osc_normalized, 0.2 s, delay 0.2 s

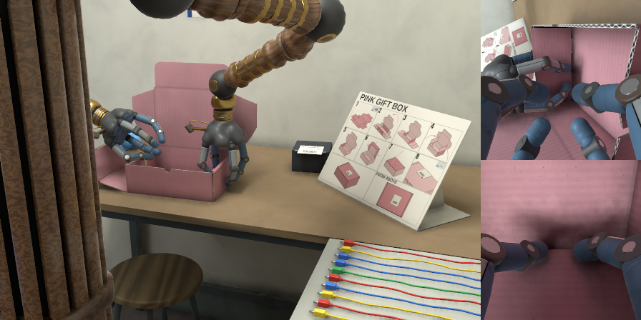R 654 -111 34, -1 1 -100, 74 -68 -1, 45, tips 0 -32 179, 33 0 179, 0 32 179, -32 0 180. L 610 96 120, 0 -92 -40, -69 29 -66, 40, tips 0 30 179, 30 0 179, 0 -30 179, -30 0 179. Base. Camera -822 -729 626, 89 34 -32, 35 -94 -1

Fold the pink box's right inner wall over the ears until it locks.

[0.004, -0.013, -0.008, 0.000, 0.000, 0.000, 0.75, 0.000, 0.069, -0.037, -0.101, -0.002, -0.043, 0.004, -0.064, -0.037, 0.091, 0.002, -0.043, 0.000, 0.000, 0.000, 0.000, 0.000, 0.000, 0.57, 0.000, 0.000, 0.000, 0.000, 0.000, 0.000, 0.000, 0.000, 0.000, 0.000, 0.000, 0.000, 0.000, 0.000, 0.000]
